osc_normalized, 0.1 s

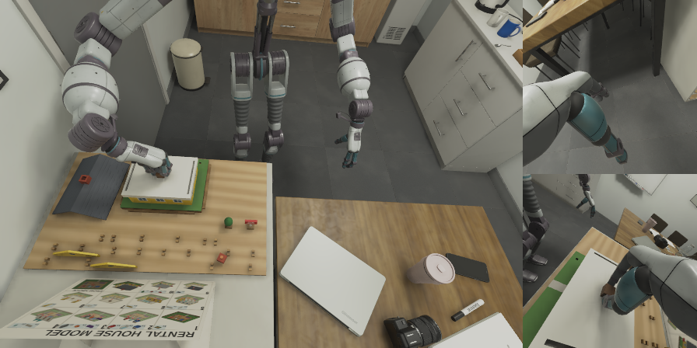R 452 -463 878, 0 2 -100, 28 96 2, 8, tips 21 38 153, 23 79 155, 9 55 79. L 304 390 621, -14 -9 -99, -99 -3 15, 119, tips 22 14 152, 30 -130 154, 6 -130 154. Base. Camera 964 -267 1661, -49 17 -85, 20 98 8

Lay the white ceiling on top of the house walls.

[0.000, -0.001, -0.011, 0.000, 0.000, 0.000, 1.00, 0.000, 0.000, 0.000, 0.000, 0.000, 0.000, 0.000, 0.000, 0.000, 0.000, 0.000, 0.000, 0.000, 0.000, 0.000, -1.00, 0.000, 0.000, 0.000, 0.000, 0.000, 0.000, 0.000, 0.000, 0.000, 0.000, 0.000, 0.000]
